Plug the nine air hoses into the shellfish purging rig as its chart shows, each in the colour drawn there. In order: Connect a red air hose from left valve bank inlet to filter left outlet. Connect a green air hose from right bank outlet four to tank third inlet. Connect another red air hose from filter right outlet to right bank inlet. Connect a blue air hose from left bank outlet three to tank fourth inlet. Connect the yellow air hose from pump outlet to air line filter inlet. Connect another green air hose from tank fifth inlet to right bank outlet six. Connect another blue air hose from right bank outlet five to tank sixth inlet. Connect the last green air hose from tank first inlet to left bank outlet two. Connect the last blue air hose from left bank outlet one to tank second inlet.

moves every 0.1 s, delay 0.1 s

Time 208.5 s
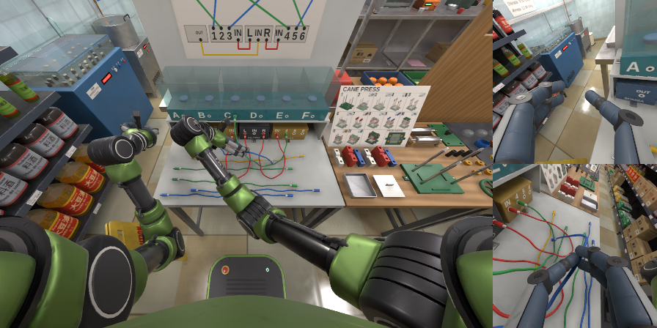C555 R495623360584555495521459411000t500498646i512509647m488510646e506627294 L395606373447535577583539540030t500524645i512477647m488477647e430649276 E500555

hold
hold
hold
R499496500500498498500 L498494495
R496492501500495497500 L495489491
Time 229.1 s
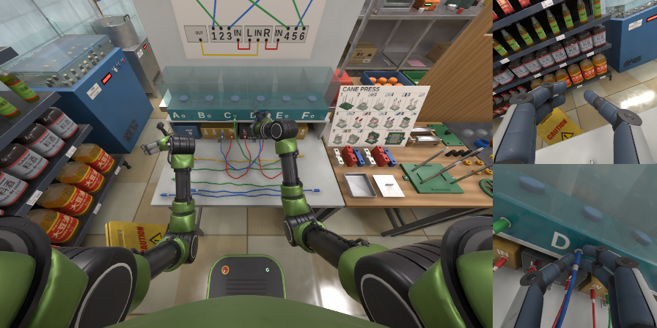C555 R513624409496536593590460519007t500492645i512520647m488513646e545644289 L393631372407534510524538589026t500522645i512480646m488479646e442650276 E500555

R500500503501500490500
R497501503501500472500
R497501502500500469500
R499500502500500487500
R502498502500500507500
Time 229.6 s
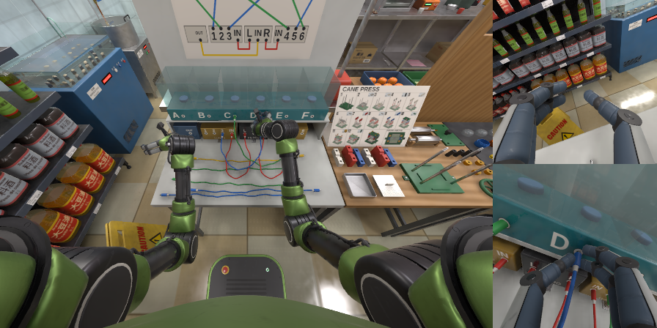C555 R513625409499536593586453519007t500492645i512520647m488513646e544644290 L393631372407534510524538589026t500522645i512480646m488479646e442650276 E500555

R503498500500500515500
R502499499
R501499499
hold
R500499499
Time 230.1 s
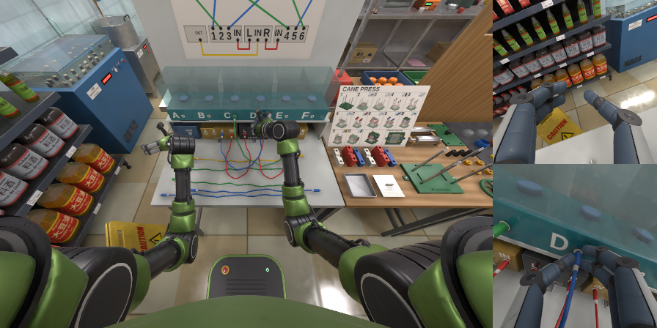C555 R513624409496536593590460519007t500492645i512520647m488513646e544644289 L393631372407534510524538589026t500522645i512480646m488479646e442650276 E500555

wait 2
Rt500506498m500490496
R500499498t500499500m500499500
Rt500498500i500502500m500501500
R500500498501500500500t500497500i500503500m500502500
R501501497503501500500i500502500m500502500
R501502496507501500500i500499500
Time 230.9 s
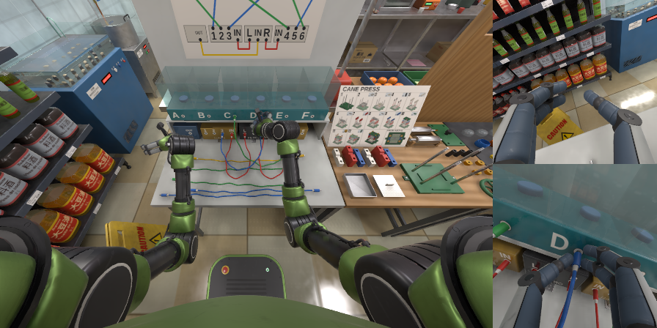C555 R513624408496535593590460519013t500489645i512521647m488515647e545645288 L393631371407534510524538589026t500522645i512480646m488479646e442650276 E500555

R501503493512502500500t500497500i500496500
R501504492515503501500t500495500i500495500
R502504492515503501500t500495500
R502503493512502500500
R502501496508501500500
